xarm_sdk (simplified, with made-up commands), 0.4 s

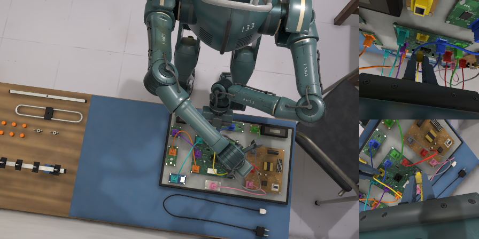R 532 106 202, -2 27 -96, 59 78 21, 13. L 436 17 85, 72 0 -69, 0 100 0, 13. Base. Camera 666 -87 1420, -21 -2 -98, -14 99 1
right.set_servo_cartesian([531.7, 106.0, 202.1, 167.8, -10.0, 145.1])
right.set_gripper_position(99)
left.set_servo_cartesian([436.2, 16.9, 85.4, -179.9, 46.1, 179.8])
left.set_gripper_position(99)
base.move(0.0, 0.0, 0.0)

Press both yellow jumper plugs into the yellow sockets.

right.set_servo_cartesian([531.9, 106.3, 201.5, 167.6, -10.1, 145.1])
right.set_gripper_position(0)
left.set_servo_cartesian([436.1, 16.6, 83.6, -179.8, 46.1, 179.8])
left.set_gripper_position(0)
base.move(-0.1, 0.0, 0.0)
